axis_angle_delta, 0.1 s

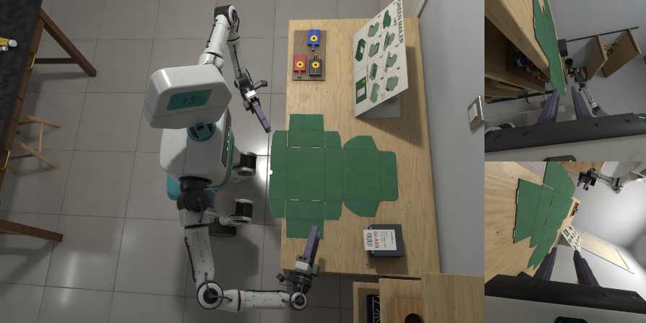R 480 -289 136, 24 95 -18, -24 23 94, 43. L 267 164 33, 50 -87 -1, -2 -2 100, 31. Base. Camera 391 -502 1606, -13 30 -94, 99 8 -11

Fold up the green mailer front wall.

right position: -1.0 -0.4 1.3; rotation: 0.69 0.72 -0.04 13.2; gripper: 5.0
left position: 0.5 -2.0 -3.0; rotation: -0.64 0.54 0.55 2.2
base: 0.0 0.0 0.0
